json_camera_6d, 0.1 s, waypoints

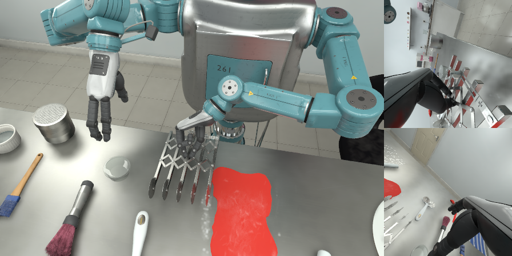R -167 -27 579, 0 67 74, -20 73 -66, 96, tips 15 -12 123, 21 106 124, 4 106 125. L -11 75 765, -8 97 25, 99 11 -10, 0, tips 15 -37 124, 17 -53 126, 6 -45 62. Camera 687, 0 -67 -74
{"right": {"position": [-0.167, -0.027, 0.579], "rotation": [0.980, 0.146, -0.134, -0.198, 0.726, -0.659], "gripper": 0.096, "thumb": [0.015, -0.012, 0.123], "index": [0.021, 0.106, 0.124], "middle": [0.004, 0.106, 0.125]}, "left": {"position": [-0.011, 0.075, 0.765], "rotation": [0.123, -0.236, 0.964, 0.989, 0.112, -0.099], "gripper": 0.000, "thumb": [0.015, -0.037, 0.124], "index": [0.017, -0.053, 0.126], "middle": [0.006, -0.045, 0.062]}}

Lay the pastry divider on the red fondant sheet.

{"right": {"position": [-0.167, -0.027, 0.579], "rotation": [0.980, 0.146, -0.134, -0.198, 0.725, -0.659], "gripper": 0.096, "thumb": [0.015, -0.012, 0.123], "index": [0.021, 0.106, 0.124], "middle": [0.004, 0.106, 0.125]}, "left": {"position": [0.001, 0.081, 0.757], "rotation": [0.123, -0.232, 0.965, 0.989, 0.111, -0.099], "gripper": 0.000, "thumb": [0.020, -0.070, 0.107], "index": [0.023, -0.021, 0.106], "middle": [0.006, -0.045, 0.062]}}
